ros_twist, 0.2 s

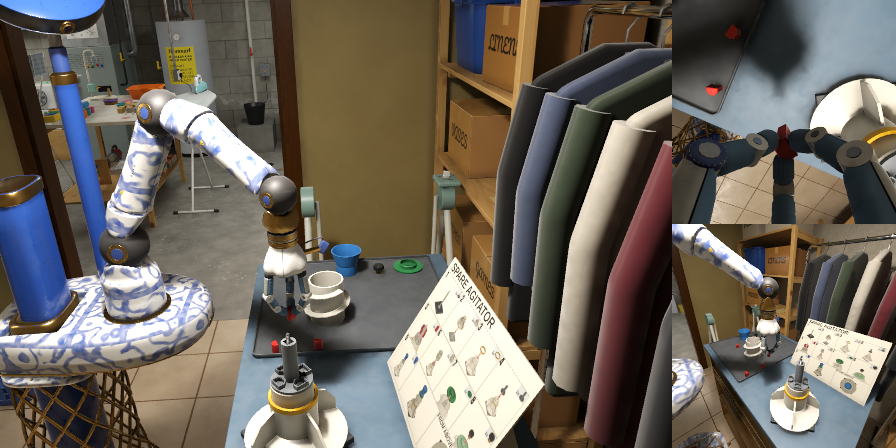R 450 -185 198, 2 0 -100, -4 -100 0, 10, tips 0 -13 146, 11 6 146, -12 6 146. Base. Camera 535 -1167 803, 2 92 -39, 100 -4 -4

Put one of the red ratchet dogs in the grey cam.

twist: {linear: {x: 0.090, y: -0.225, z: 0.116}, angular: {x: -0.01, y: 0.00, z: -0.33}}
gripper: {position: 0.000}
thumb: {thumb_x: 0.000, thumb_y: 0.000, thumb_z: 0.000}
index: {index_x: 0.000, index_y: 0.000, index_z: 0.000}
middle: {middle_x: 0.000, middle_y: 0.000, middle_z: 0.000}
cmd_vel: {linear: {x: 0.000, y: 0.000}, angular: {z: 0.00}}
